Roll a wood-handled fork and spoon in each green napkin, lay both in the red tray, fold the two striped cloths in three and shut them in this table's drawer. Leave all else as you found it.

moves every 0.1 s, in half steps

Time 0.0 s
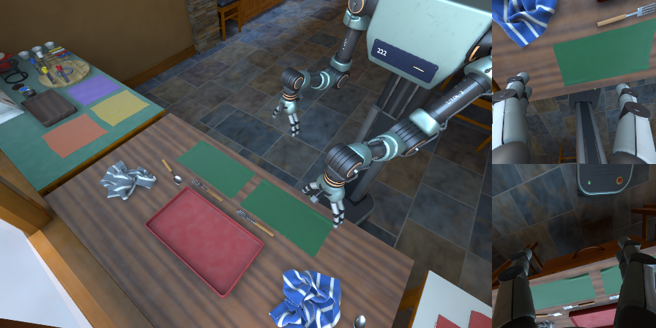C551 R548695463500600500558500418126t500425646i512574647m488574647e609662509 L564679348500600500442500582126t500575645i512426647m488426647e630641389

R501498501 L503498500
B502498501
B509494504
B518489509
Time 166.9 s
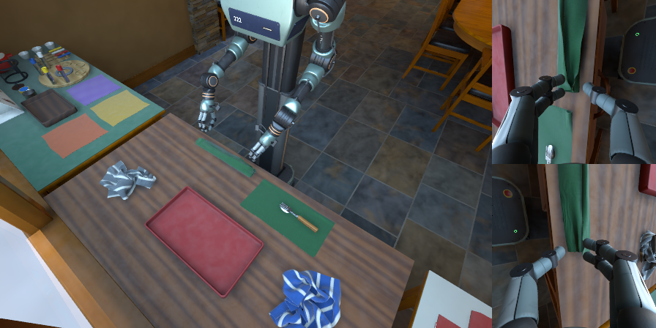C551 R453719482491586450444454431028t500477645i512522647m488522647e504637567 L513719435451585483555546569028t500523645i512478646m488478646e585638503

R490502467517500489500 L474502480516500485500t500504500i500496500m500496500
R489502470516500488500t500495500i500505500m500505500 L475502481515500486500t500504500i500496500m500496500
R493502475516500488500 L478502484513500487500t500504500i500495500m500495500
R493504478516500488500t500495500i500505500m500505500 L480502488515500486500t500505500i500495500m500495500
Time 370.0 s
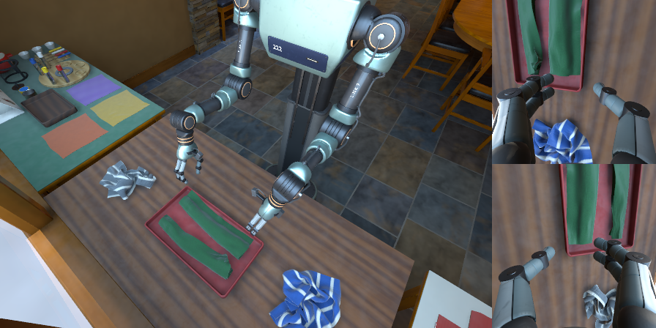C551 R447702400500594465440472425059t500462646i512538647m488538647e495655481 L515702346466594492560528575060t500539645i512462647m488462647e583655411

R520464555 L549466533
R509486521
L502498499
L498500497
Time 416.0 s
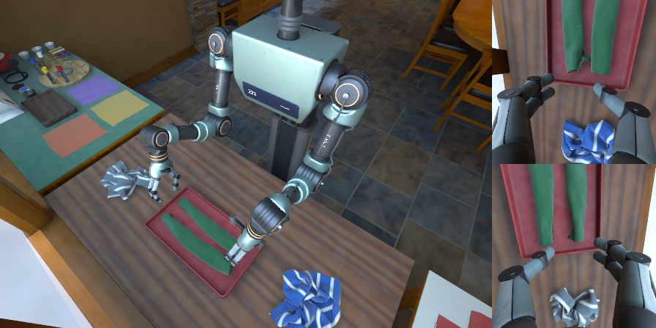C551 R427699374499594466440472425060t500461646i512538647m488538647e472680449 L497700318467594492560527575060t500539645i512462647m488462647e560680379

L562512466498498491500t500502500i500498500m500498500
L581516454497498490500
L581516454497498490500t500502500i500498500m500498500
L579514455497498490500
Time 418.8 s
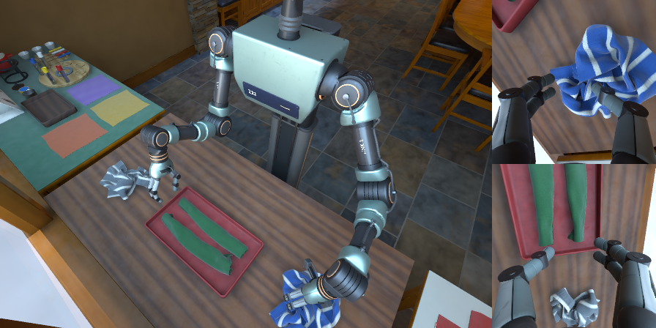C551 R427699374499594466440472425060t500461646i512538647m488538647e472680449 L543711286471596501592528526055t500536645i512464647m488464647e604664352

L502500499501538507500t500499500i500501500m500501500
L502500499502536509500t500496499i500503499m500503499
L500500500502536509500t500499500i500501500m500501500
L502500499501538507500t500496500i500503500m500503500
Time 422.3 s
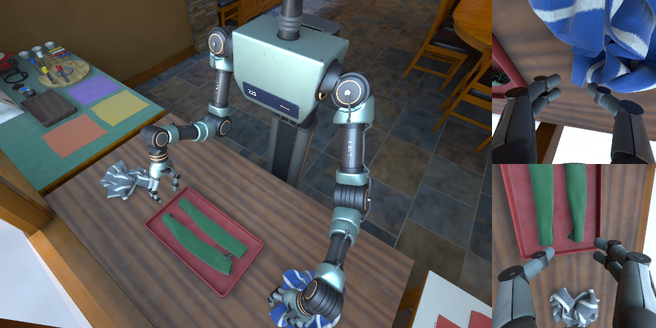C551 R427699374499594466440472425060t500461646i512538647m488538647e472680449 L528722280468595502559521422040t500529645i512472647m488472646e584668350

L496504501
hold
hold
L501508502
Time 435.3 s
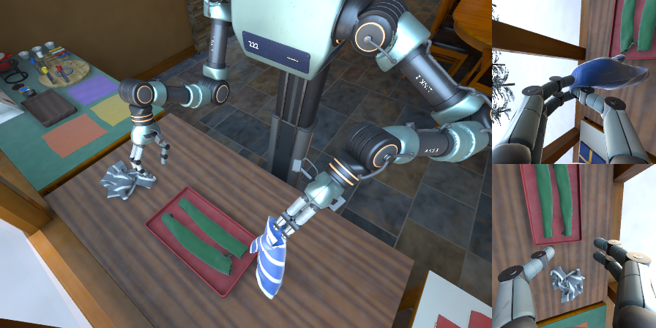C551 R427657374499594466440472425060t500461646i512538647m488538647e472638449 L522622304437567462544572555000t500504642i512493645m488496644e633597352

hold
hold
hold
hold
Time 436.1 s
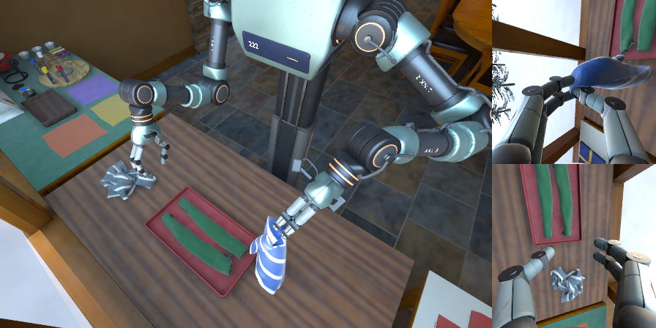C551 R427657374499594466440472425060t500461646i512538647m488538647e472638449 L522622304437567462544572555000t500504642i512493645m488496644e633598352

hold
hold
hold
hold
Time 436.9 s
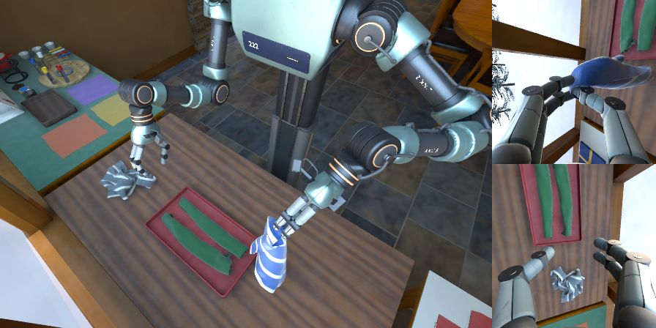C551 R427657374499594466440472425060t500461646i512538647m488538647e472638449 L522622304437567462544572555000t500504642i512493645m488496644e633597352

hold
hold
hold
hold
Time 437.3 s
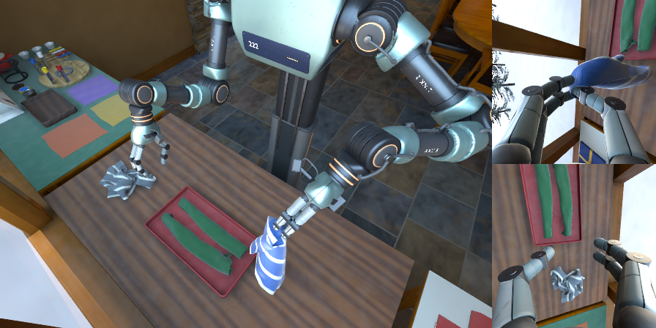C551 R427657374499594466440472425060t500461646i512538647m488538647e472638449 L522622304437567462544572555000t500504642i512493645m488496644e633597352

hold
hold
hold
hold
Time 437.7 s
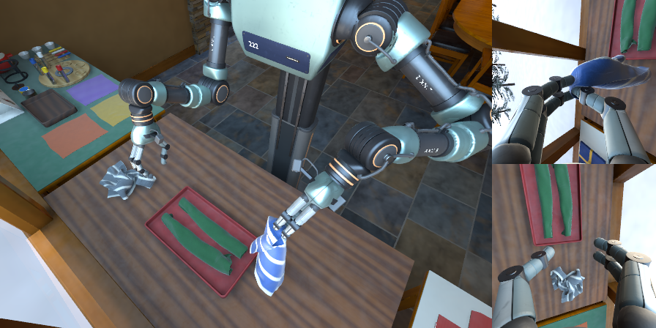C551 R427657374499594466440472425060t500461646i512538647m488538647e472638449 L522622304437567462544572555000t500504642i512493645m488496644e633597352

hold
hold
hold
hold
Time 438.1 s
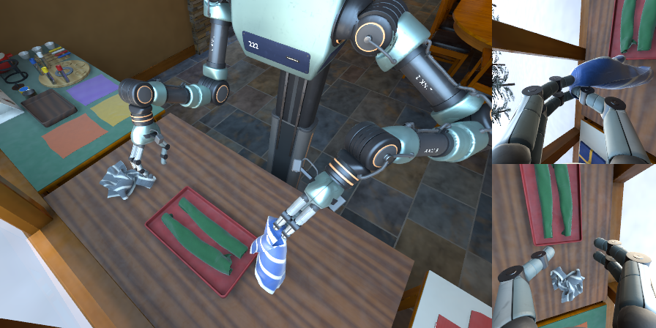C551 R427657374499594466440472425060t500461646i512538647m488538647e472638449 L522622304437567462544572555000t500504642i512493645m488496644e633597352

hold
hold
hold
hold
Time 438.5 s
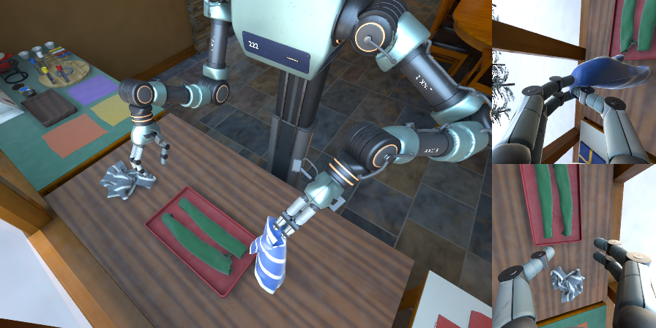C551 R427657374499594466440472425060t500461646i512538647m488538647e472638449 L522622304437567462544572555000t500504642i512493645m488496644e633597352

hold
hold
hold
hold
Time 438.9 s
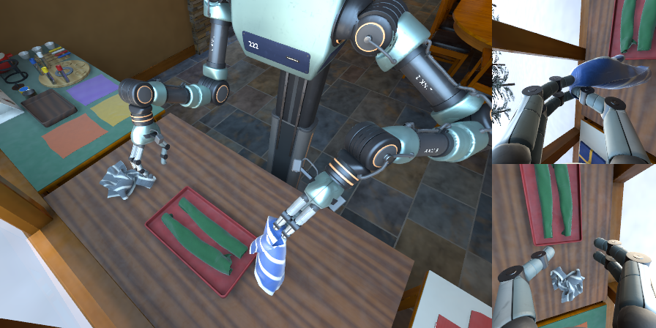C551 R427657374499594466440472425060t500461646i512538647m488538647e472638449 L522622304436567462544572555000t500504642i512493645m488496644e633597352

hold
hold
hold
hold
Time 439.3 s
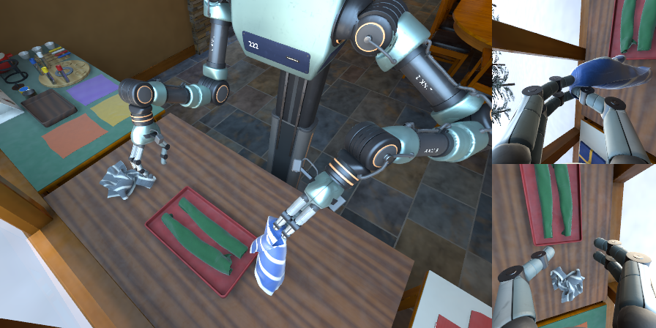C551 R427657374499594466440472425060t500461646i512538647m488538647e472638449 L522622304436567462544572555000t500504642i512493645m488496644e633597352

hold
hold
hold
hold
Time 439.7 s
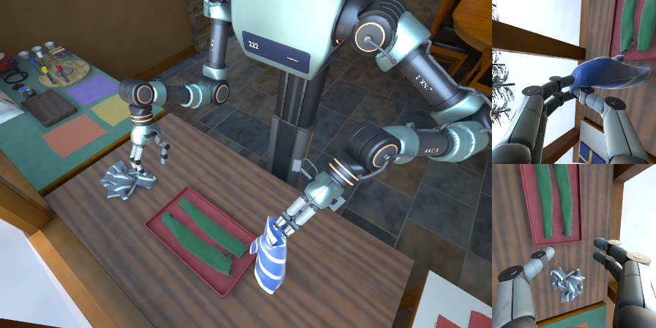C551 R427657374499594466440472425060t500461646i512538647m488538647e472638449 L522622304437567462544572555000t500504642i512493645m488496644e633597352

B497502500
B490508500
B481515500
B471523500
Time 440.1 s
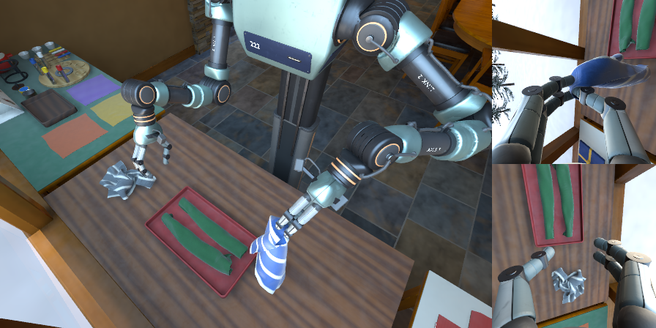C551 R430658375500594466439473425060t500461646i512538647m488538647e477638450 L524623305437568462544571555000t500504642i512493645m488496644e637597353

B462529500
B455534500
B450538500
B447541499
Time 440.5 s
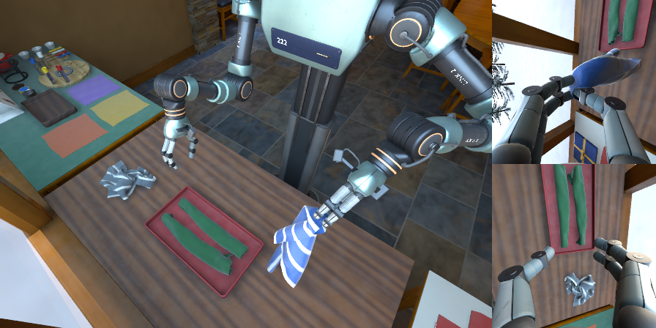C551 R453657381499594466440472425060t500461646i512538647m488538647e498638456 L547622311436567462544572554000t500504642i512493645m488496644e659596358

B445543499
B444543500
B446542500
B450539500
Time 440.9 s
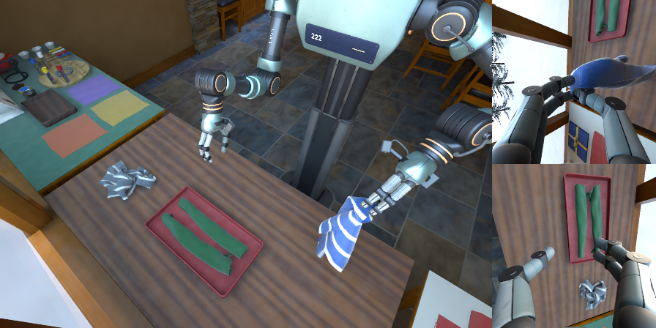C551 R481657388499594466440472425060t500461646i512538647m488538647e526638463 L575622318436567462544572555000t500504642i512493645m488496644e686597365

B455535500
B462529500
B470523500
B478517500
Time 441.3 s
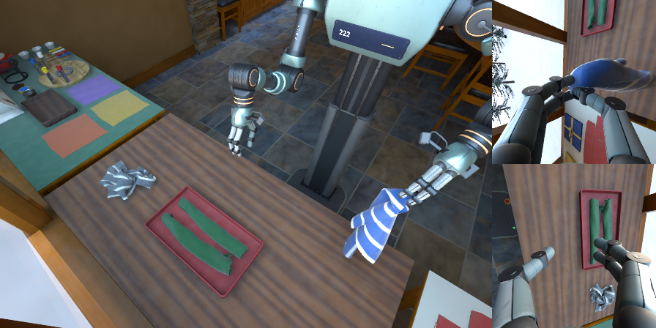C551 R502656393499594466440472425060t500461646i512538647m488538647e546638468 L596622323436567462544572554000t500504642i512493645m488496644e706598370

B488509500
hold
hold
hold
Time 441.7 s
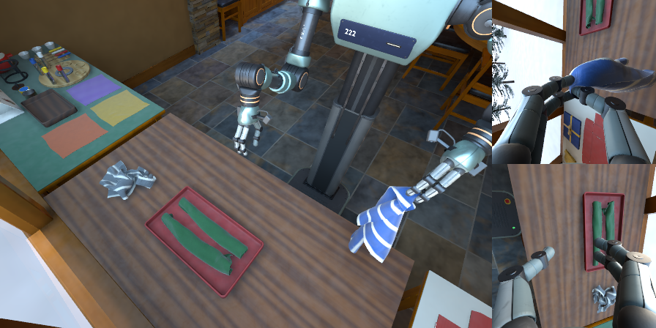C551 R505657394499594466439472425060t500461646i512538647m488538647e549638469 L599622324436567462544572554000t500504642i512493645m488496644e710598371

hold
hold
hold
hold
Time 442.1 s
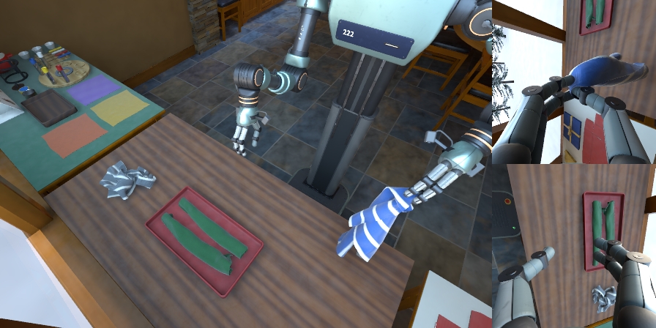C551 R504657394499594466439472425060t500461646i512538647m488538647e550638469 L598622324437568462544571555000t500504642i512493645m488496644e710597371

hold
hold
hold
hold
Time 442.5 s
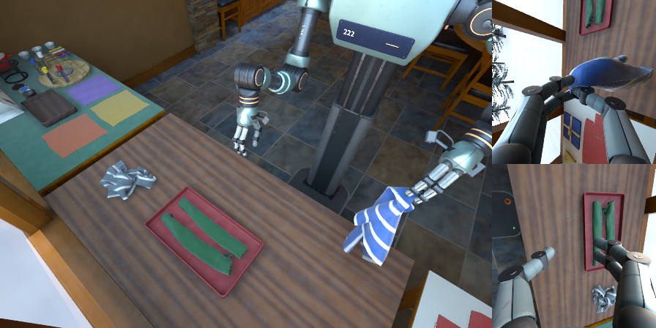C551 R504657394499594466439472425060t500461646i512538647m488538647e550638469 L599622324436568463544571554000t500504642i512493645m488496644e710598371

hold
hold
hold
hold
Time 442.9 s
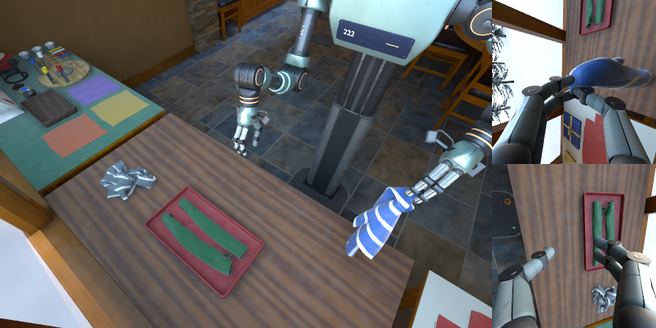C551 R505657394499594466439472425060t500461646i512538647m488538647e550638469 L599622324436567462544572554000t500504642i512493645m488496644e710597371

hold
hold
hold
hold
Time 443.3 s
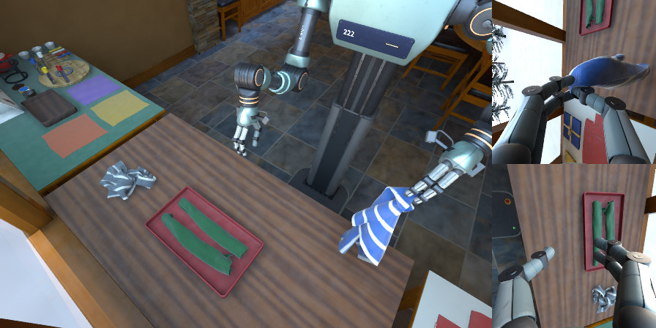C551 R505657394499594466439472425060t500461646i512538647m488538647e550638469 L599622324436567463544572554000t500504642i512493645m488496644e710598371

hold
hold
hold
hold
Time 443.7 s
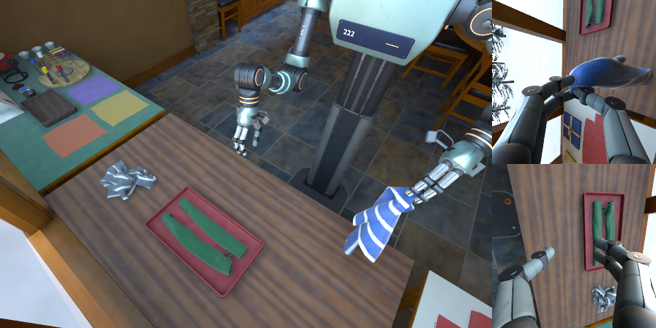C551 R505657394499594466439472425060t500461646i512538647m488538647e550638469 L599622324436567462544572554000t500504642i512493645m488496644e710597371

hold
hold
hold
hold
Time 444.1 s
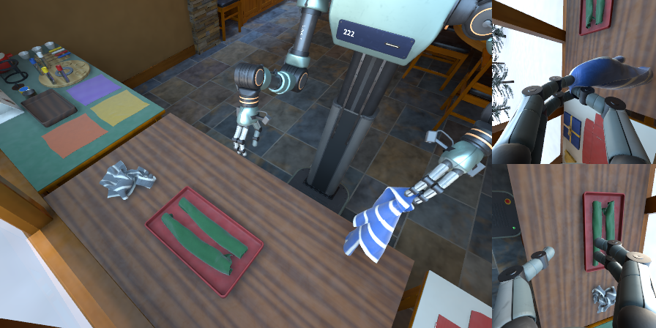C551 R505657394499594466439472425060t500461646i512538647m488538647e550638469 L599622324436567462544572554000t500504642i512493645m488496644e710597371

hold
hold
hold
hold
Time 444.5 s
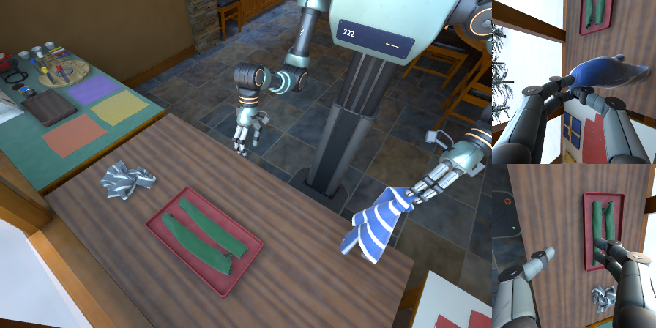C551 R505657394499594466439472425060t500461646i512538647m488538647e550638469 L599622324436567462544572554000t500504642i512493645m488496644e710597371

hold
hold
hold
hold
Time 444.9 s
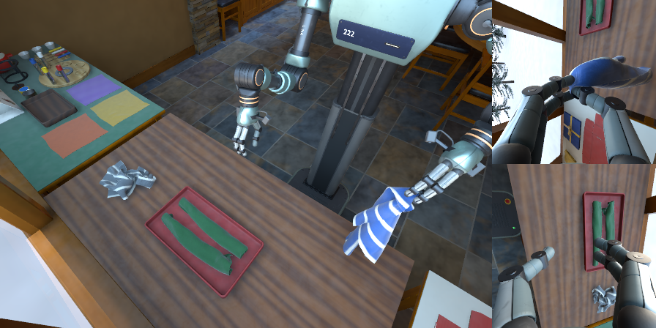C551 R505657394499594466439472425060t500461646i512538647m488538647e550638469 L599622324436567462544572554000t500504642i512493645m488496644e710597371

hold
hold
hold
hold
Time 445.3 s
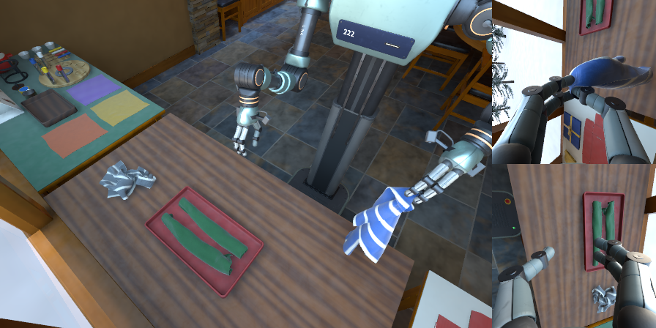C551 R505657394499594466439472425060t500461646i512538647m488538647e550638469 L599622324436567462544572554000t500504642i512493645m488496644e710597371

hold
hold
hold
hold
hold
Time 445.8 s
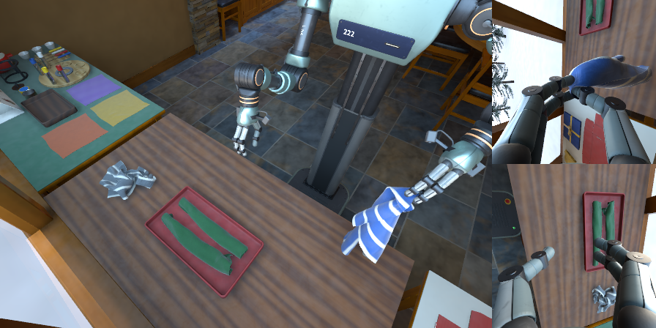C551 R505657394499594466439472425060t500461646i512538647m488538647e550638469 L599622324436567462544572554000t500504642i512493645m488496644e710597371

R502508509492496496500t500499500i500501500m500501500 L484496518502504503500
R504516515484492490500 L466494532507508505500
R506524521482490486500 L454492539508510507500
R503522520480490488500t500499500i500502500m500501500 L453492540508510507500t500487493
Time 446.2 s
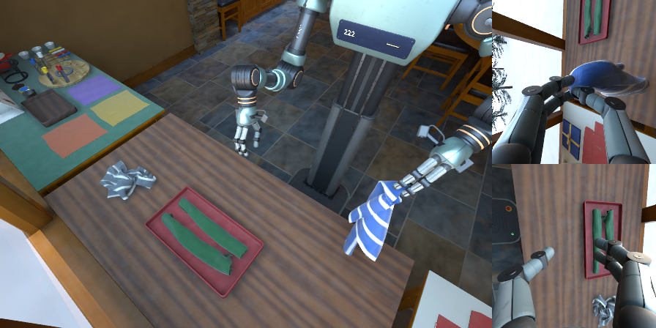C551 R506660396507590457442469425061t500460645i512538646m488538647e546640477 L592622329432566469544571555000t500504642i512493645m488496644e702611374

R505522519480490488500t500499500m500501500 L454494539508510507500
R507520515480492488500t500498500m500502500 L457494536508510507500
R508520514480492488500 L459494535508510507500
R508522517480490488500i500501500 L457494536508510507500
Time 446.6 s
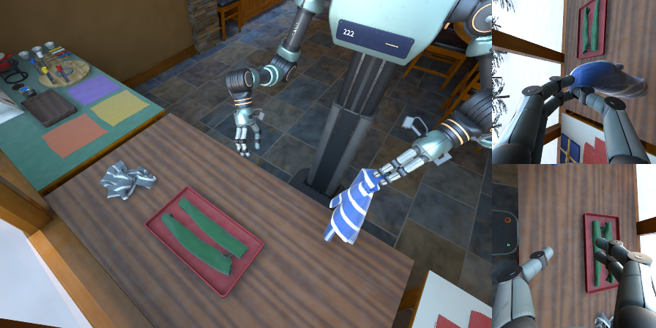C551 R507665398518582446443463426064t500459645i512540646m488540647e542640491 L583621337427565478545570556000t500504642i512493645m488496644e686626380

R506522518480490488500m500501500 L457494536508510507500
R505522516480490488500t500499500i500502500m500501500 L456494537509510508500
R505522516482490486500 L456494537508510507500
R507522515482490486500t500498500m500502500 L457494536508510507500
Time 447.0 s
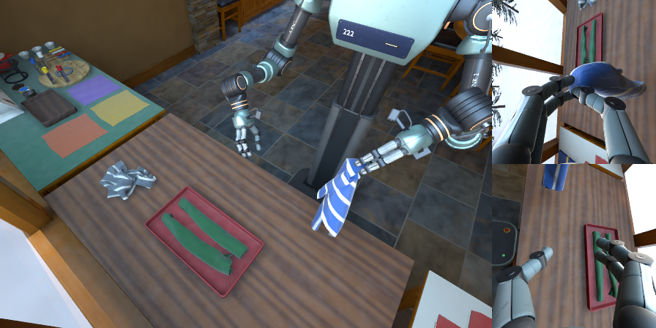C551 R509669401529572437445459427066t500458645i512541646m488541647e538639501 L573620344423562487545569557000t500504642i512493645m488496644e669634386

R507522515480492488500t500499500 L457494536508510507500
R510522515480492488500t500499500i500501500 L459494535508510507500
R510522515480490488500t500499500 L457494536509510508500
R508522517480490488500i500502500m500501500 L457494536509510508500
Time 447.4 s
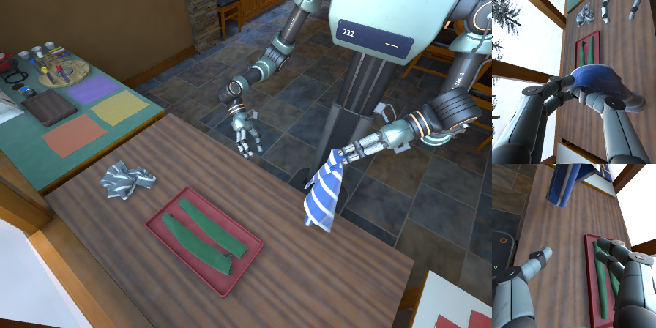C551 R510673403538561431446454430067t500457645i512542646m488542647e537637507 L565619351419559495546568557000t500504642i512493645m488496644e654639394

R507522515480490488500t500499500 L457494536508510507500
R507520512481492489500t500499500i500501500 L460494534508510507500
R506512508489494493500 L475496523
R504502505496498498500
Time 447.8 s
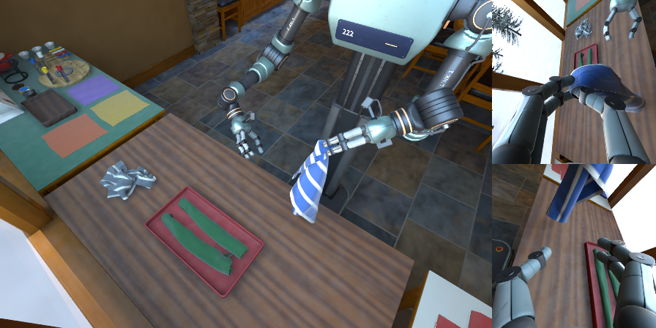C551 R511678406547549427446450432069t500456645i512543646m488542647e536637508 L556618357417556503547567558000t500504642i512493645m488496644e642639401

hold
hold
hold
hold
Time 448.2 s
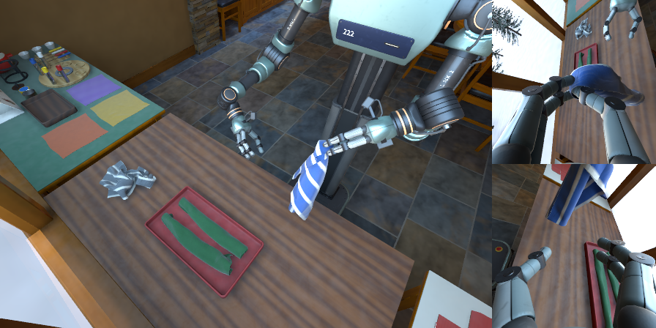C551 R511677406546549426446450432069t500456645i512543646m488542647e536637509 L557618357417555503547567558000t500504642i512493645m488496644e642639401

L503498500
hold
R503498500
hold
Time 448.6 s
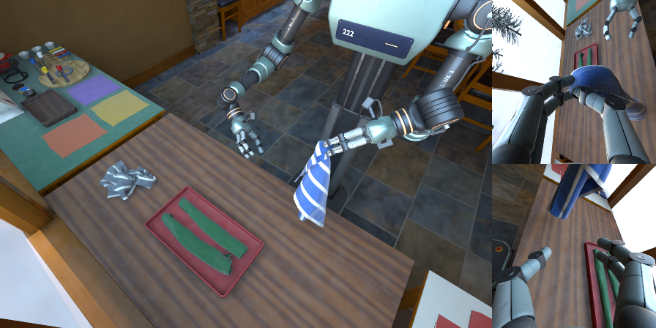C551 R511677406546549426446450432069t500456645i512543646m488542647e536637508 L557618357417556503547567558000t500504642i512493645m488496644e642639401

hold
hold
hold
hold
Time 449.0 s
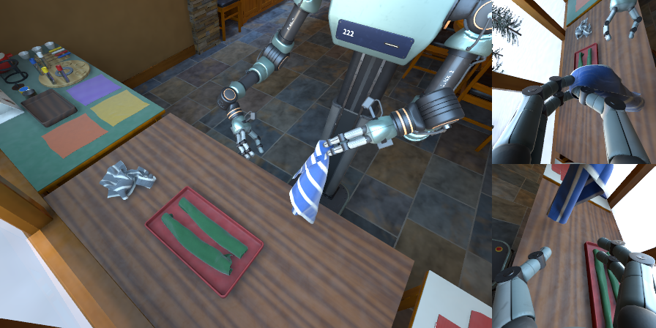C551 R511677406546549426446450432069t500456645i512543646m488542647e536637508 L557618357417556503547567558000t500504642i512493645m488496644e642639401

hold
hold
hold
hold
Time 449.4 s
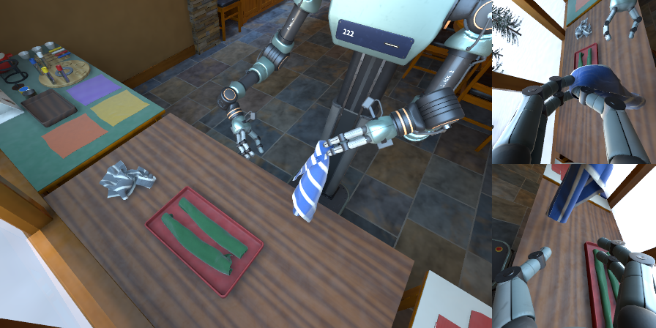C551 R511677406546549426446450432069t500456645i512543646m488542647e536637508 L557618357417556503547567558000t500504642i512493645m488496644e642639401

hold
hold
hold
hold
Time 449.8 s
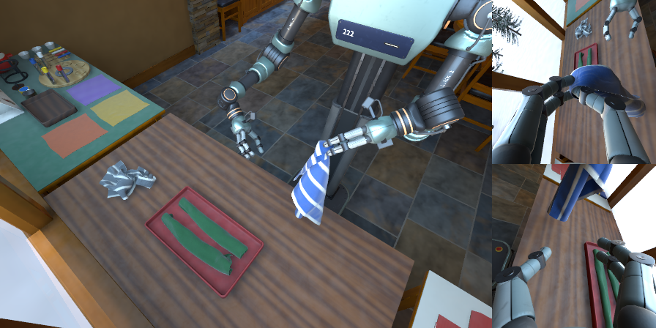C551 R511677406546549426446450432069t500456645i512543646m488542647e536637508 L557618357417556503547567558000t500504642i512493645m488496644e642639401

hold
hold
hold
hold
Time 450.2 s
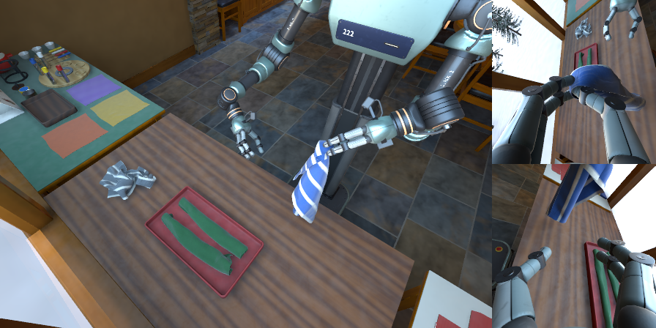C551 R511677406546549426446450432069t500456645i512543646m488542647e536637508 L557618357417556503547567558000t500504642i512493645m488496644e642639401

hold
hold
hold
hold
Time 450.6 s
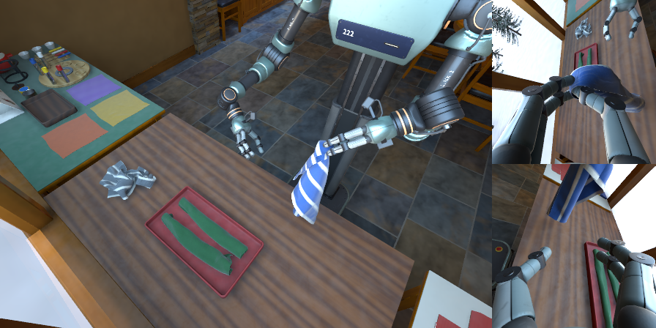C551 R511677406546549426446450432069t500456645i512543646m488542647e536637508 L557618357417556503547567558000t500504642i512493645m488496644e642639401

hold
hold
hold
hold
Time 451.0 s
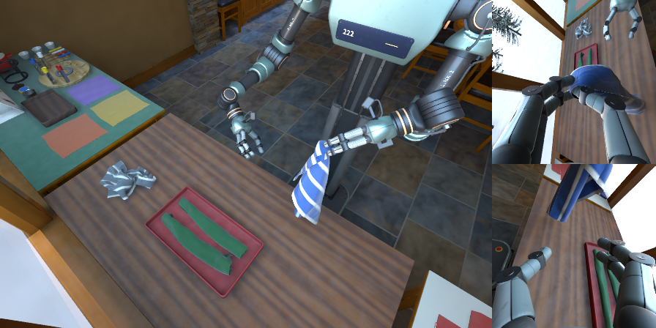C551 R511677406546549426446450432069t500456645i512543646m488542647e536637508 L557618357417556503547567558000t500504642i512493645m488496644e642639401

hold
hold
hold
hold
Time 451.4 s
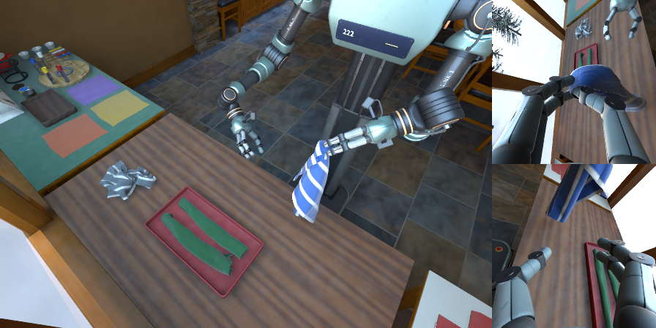C551 R511677406546549426446450432069t500456645i512543646m488542647e536637508 L557618357417556503547567558000t500504642i512493645m488496644e642639401

hold
hold
hold
hold
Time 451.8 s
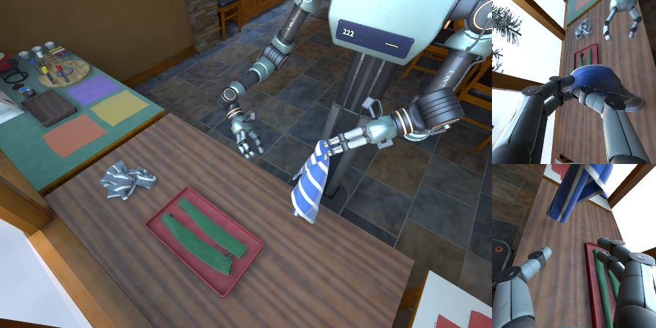C551 R511677406546549426446450432069t500456645i512543646m488542647e536637508 L557618357417556503547567558000t500504642i512493645m488496644e642639401

hold
hold
hold
hold
